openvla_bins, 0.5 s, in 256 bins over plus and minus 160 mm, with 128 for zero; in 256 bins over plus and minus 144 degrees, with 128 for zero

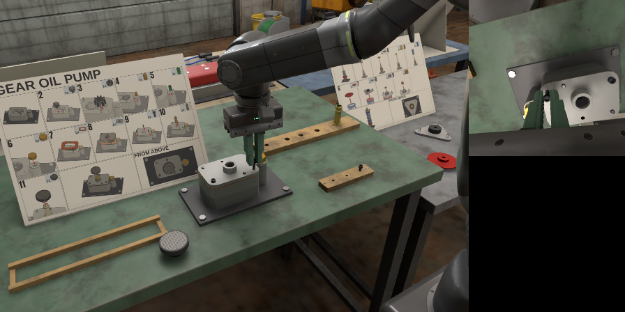R 42 4 836, 5 84 54, -94 22 -25, 8. Camera 1401, -3 -84 -54

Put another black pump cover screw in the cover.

129 138 134 128 128 128 0
